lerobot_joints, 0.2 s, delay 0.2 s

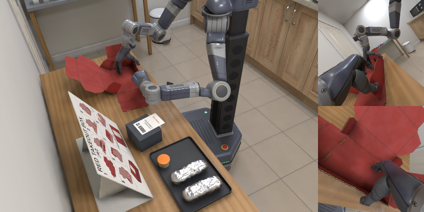R joints 8 40 -45 91 18 -104 39, 471 -40 36, -33 -1 -94, 94 2 -33, 96, tips 16 -9 123, 21 105 125, 4 107 125, -12 106 122, -28 105 102. L joints 70 36 -72 83 110 -83 -83, 433 145 66, 9 -64 -77, -11 76 -64, 34, tips 16 -14 124, 15 -81 125, 6 -44 74, -10 -40 66, -21 -39 59. Torso joints 586. Base. Camera 558 1266 916, -13 -73 -67, -97 24 -6
{"right_j1.pos": 7.8, "right_j2.pos": 39.6, "right_j3.pos": -45.3, "right_j4.pos": 90.6, "right_j5.pos": 18.1, "right_j6.pos": -103.7, "right_j7.pos": 39.3, "right_grip.pos": 100, "right_thumb_x.pos": 16.2, "right_thumb_y.pos": -8.6, "right_thumb_z.pos": 122.5, "right_index_x.pos": 21.2, "right_index_y.pos": 104.6, "right_index_z.pos": 124.6, "right_middle_x.pos": 4.0, "right_middle_y.pos": 107.1, "right_middle_z.pos": 124.7, "right_ring_x.pos": -12.5, "right_ring_y.pos": 106.4, "right_ring_z.pos": 121.9, "right_little_x.pos": -28.1, "right_little_y.pos": 104.5, "right_little_z.pos": 102.1, "left_j1.pos": 70.5, "left_j2.pos": 35.9, "left_j3.pos": -71.7, "left_j4.pos": 83.0, "left_j5.pos": 110.1, "left_j6.pos": -82.6, "left_j7.pos": -83.1, "left_grip.pos": 35, "left_thumb_x.pos": 16.3, "left_thumb_y.pos": -13.6, "left_thumb_z.pos": 124.2, "left_index_x.pos": 14.9, "left_index_y.pos": -80.7, "left_index_z.pos": 125.3, "left_middle_x.pos": 6.3, "left_middle_y.pos": -43.5, "left_middle_z.pos": 74.0, "left_ring_x.pos": -9.8, "left_ring_y.pos": -39.9, "left_ring_z.pos": 65.8, "left_little_x.pos": -21.3, "left_little_y.pos": -38.5, "left_little_z.pos": 59.2, "t1.pos": 586.2, "forward.pos": 0.0, "left.pos": 0.0, "turn_left.pos": 0.0}

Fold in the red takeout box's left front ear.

{"right_j1.pos": 7.8, "right_j2.pos": 39.4, "right_j3.pos": -45.0, "right_j4.pos": 88.9, "right_j5.pos": 19.0, "right_j6.pos": -103.5, "right_j7.pos": 38.9, "right_grip.pos": 100, "right_thumb_x.pos": 15.2, "right_thumb_y.pos": -11.1, "right_thumb_z.pos": 123.5, "right_index_x.pos": 21.2, "right_index_y.pos": 106.2, "right_index_z.pos": 124.4, "right_middle_x.pos": 3.0, "right_middle_y.pos": 120.0, "right_middle_z.pos": 122.7, "right_ring_x.pos": -12.4, "right_ring_y.pos": 106.5, "right_ring_z.pos": 121.8, "right_little_x.pos": -27.9, "right_little_y.pos": 103.9, "right_little_z.pos": 102.6, "left_j1.pos": 60.5, "left_j2.pos": 39.6, "left_j3.pos": -69.2, "left_j4.pos": 77.2, "left_j5.pos": 112.6, "left_j6.pos": -77.3, "left_j7.pos": -83.9, "left_grip.pos": 35, "left_thumb_x.pos": 14.0, "left_thumb_y.pos": -13.3, "left_thumb_z.pos": 124.2, "left_index_x.pos": 15.6, "left_index_y.pos": -81.1, "left_index_z.pos": 125.2, "left_middle_x.pos": 6.3, "left_middle_y.pos": -43.7, "left_middle_z.pos": 73.4, "left_ring_x.pos": -9.8, "left_ring_y.pos": -39.9, "left_ring_z.pos": 65.3, "left_little_x.pos": -20.6, "left_little_y.pos": -38.7, "left_little_z.pos": 58.9, "t1.pos": 586.0, "forward.pos": 0.0, "left.pos": 0.0, "turn_left.pos": 0.0}
